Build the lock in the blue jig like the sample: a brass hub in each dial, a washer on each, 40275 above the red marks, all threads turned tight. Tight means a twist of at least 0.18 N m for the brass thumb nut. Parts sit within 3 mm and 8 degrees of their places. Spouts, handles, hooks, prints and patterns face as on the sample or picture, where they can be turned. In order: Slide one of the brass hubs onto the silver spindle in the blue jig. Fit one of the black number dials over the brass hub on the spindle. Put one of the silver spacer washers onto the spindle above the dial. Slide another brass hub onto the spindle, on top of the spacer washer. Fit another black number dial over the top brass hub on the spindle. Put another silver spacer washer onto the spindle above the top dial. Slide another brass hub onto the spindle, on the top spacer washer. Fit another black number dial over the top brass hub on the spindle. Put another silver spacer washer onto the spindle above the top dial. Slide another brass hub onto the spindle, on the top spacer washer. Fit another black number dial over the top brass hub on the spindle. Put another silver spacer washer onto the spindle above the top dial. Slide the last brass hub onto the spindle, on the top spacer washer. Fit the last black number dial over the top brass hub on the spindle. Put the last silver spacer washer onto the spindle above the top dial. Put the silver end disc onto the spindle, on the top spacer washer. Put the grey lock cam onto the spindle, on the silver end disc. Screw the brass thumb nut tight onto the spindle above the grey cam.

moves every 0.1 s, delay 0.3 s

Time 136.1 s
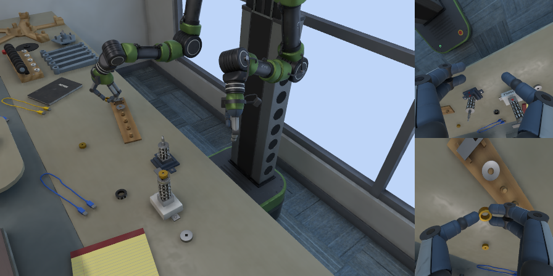C539 R399689540500600500598500482014t500485629i512516631m488515631e480648594 L522670466500600500504500400061t500539638i512461639m488462639e581645537

R554485440499480499500
R553485440499480499500
R553486440500481499500
R553486440500481499500
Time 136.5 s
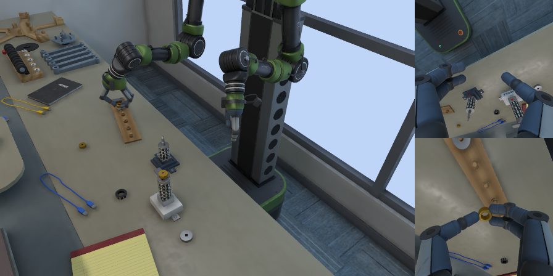C539 R417685522499600500600501504014t500485629i512516631m488515631e483648591 L522670465500600500504500400061t500539638i512461639m488462639e581645537

R554488440500482499500
R554489440499482499500
R554490441499483500500t500502499m500498499
R553491443499483500500
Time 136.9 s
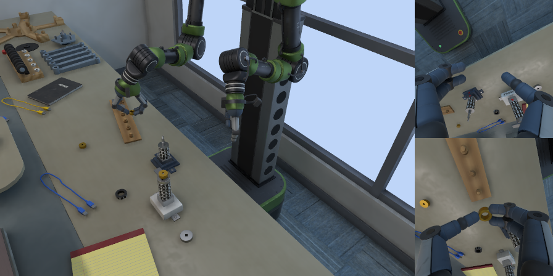C539 R433680503500600501597500525014t500485629i512516631m488515631e484646583 L522670465500600500504500400061t500539638i512461639m488462639e581645537

R549493447499485500500
R544494452499487499500
R537496459499490499500
R531497467500492499500
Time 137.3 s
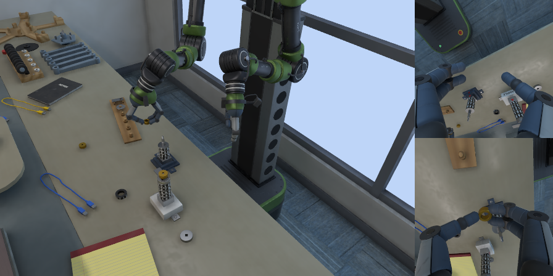C539 R450678485499600500591500542014t500484629i512516631m488515631e486643573 L522670465500600500504500400061t500539638i512461639m488462639e581645537

R523498475500494500500
R516498483499496500500
R510499491499497500500
R505499496
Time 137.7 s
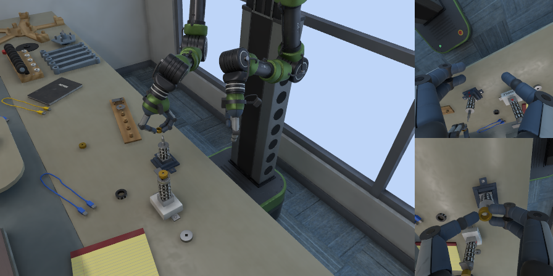C539 R461677473500600501586500551014t500484629i512516631m488515631e488640565 L522670465500600500504500400061t500539638i512461639m488462639e581645537

hold
hold
hold
hold
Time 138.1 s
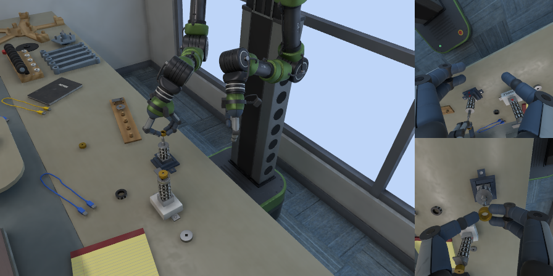C539 R463677470500600500585500553014t500484629i512516631m488515631e489639563 L522670465500600500504500400061t500539638i512461639m488462639e581645537

hold
hold
R500499502
R499500503
hold
hold
R500499502
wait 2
